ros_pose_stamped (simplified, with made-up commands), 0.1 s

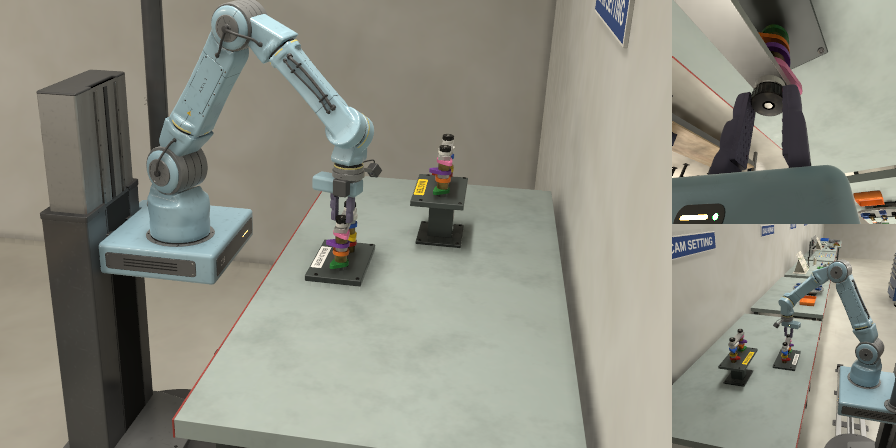R 502 -138 140, 0 0 -100, 96 -27 0, 24. Base. Camera 790 -1773 783, -17 91 -37, 98 20 2
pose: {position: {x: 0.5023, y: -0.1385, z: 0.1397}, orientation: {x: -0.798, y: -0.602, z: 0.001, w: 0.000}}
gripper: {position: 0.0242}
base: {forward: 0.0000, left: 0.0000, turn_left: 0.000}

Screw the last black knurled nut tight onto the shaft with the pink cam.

pose: {position: {x: 0.4990, y: -0.1456, z: 0.1397}, orientation: {x: -0.925, y: -0.379, z: 0.000, w: -0.004}}
gripper: {position: 0.0145}
